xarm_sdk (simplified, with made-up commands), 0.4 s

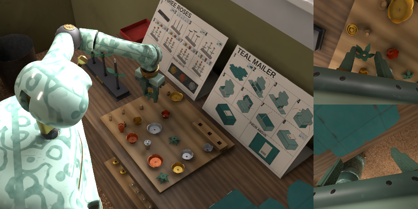R 522 -355 225, 0 0 -100, 0 -100 0, 110. L 439 438 79, 1 1 -100, 57 -82 0, 42. Base. Camera 161 -558 1127, 20 65 -73, 95 -30 -1
right.set_servo_cartesian([521.7, -355.2, 225.3, -180.0, 0.1, 0.0])
right.set_gripper_position(850)
left.set_servo_cartesian([438.8, 438.0, 79.2, 179.9, -0.7, 34.8])
left.set_gripper_position(328)
base.move(0.0, 0.0, 0.0)

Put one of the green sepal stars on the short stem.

right.set_servo_cartesian([521.1, -355.3, 225.7, -180.0, 0.0, 0.0])
left.set_servo_cartesian([375.3, 465.5, 145.5, 180.2, -0.3, 17.3])
left.set_gripper_position(291)
